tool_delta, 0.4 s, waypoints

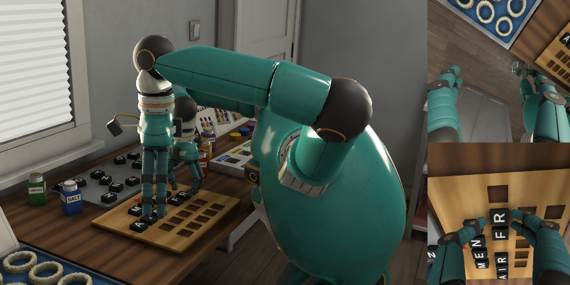R -76 557 1217, 0 100 -1, 87 0 -49, 41, tips 0 -30 145, 12 29 146, -12 29 147. L -91 348 749, 0 100 0, -2 0 100, 126, tips 0 75 145, 12 -74 147, -12 -74 147. Base. Camera 606, 1 32 95, 100 -2 0

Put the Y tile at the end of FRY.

R501446475500500524499t500500500i500500500m500500500 L500500500 B500500500
